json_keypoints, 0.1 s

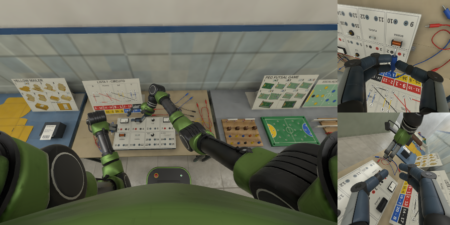R 453 234 272, -27 89 -37, 66 46 60, 22, tips 0 -20 145, 12 19 147, -12 19 147. L 400 377 175, 12 -24 -96, -5 97 -25, 6, tips 0 11 128, 12 -12 130, -12 -12 130. Base. Head 0 62. Camera 96 1 1004, 47 0 -88, 0 -100 0
{"right": {"points": [486.1, 127.2, 316.5, 439.4, 224.0, 259.0, 467.2, 243.3, 284.3], "thumb": [0.0, -20.3, 145.3], "index": [11.5, 19.1, 146.6], "middle": [-11.5, 19.0, 146.6]}, "left": {"points": [386.5, 405.9, 290.7, 399.7, 389.2, 171.9, 401.1, 363.9, 178.4], "thumb": [0.0, 11.3, 128.1], "index": [11.5, -11.7, 130.3], "middle": [-11.5, -12.2, 130.3]}, "base": [0.0, 0.0, 0.000], "head": [0.000, 1.082]}

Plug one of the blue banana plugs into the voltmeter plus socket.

{"right": {"points": [483.5, 161.9, 305.3, 425.2, 249.7, 244.2, 449.1, 273.5, 270.4], "thumb": [0.0, -20.5, 145.3], "index": [11.5, 19.3, 146.7], "middle": [-11.5, 19.3, 146.7]}, "left": {"points": [387.3, 384.6, 315.7, 400.7, 354.2, 199.9, 393.7, 336.3, 205.6], "thumb": [0.0, 6.3, 125.6], "index": [11.5, -7.0, 128.3], "middle": [-11.5, -8.7, 128.5]}, "base": [0.0, -0.1, 0.000]}
